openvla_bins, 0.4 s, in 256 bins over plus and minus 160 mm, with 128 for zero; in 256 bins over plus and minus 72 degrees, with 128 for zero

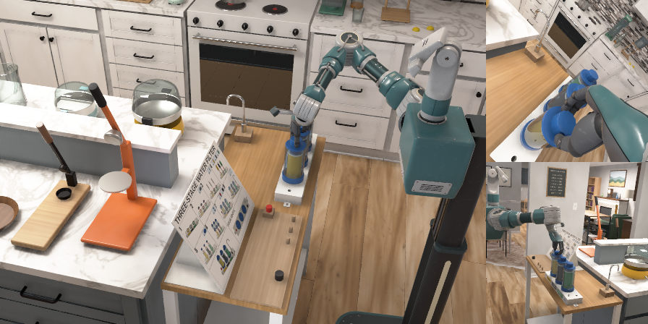R 188 -79 1944, -1 80 60, 2 -60 80, 38, tips 14 20 124, 24 73 125, 6 74 125, -10 43 56, -22 42 51. Base. Camera 2185, 2 -80 -60

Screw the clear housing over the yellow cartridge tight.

129 128 128 129 80 93 121 128 124 128 128 131 128 128 132 128 128 128 128 128 128 128 128 128 128
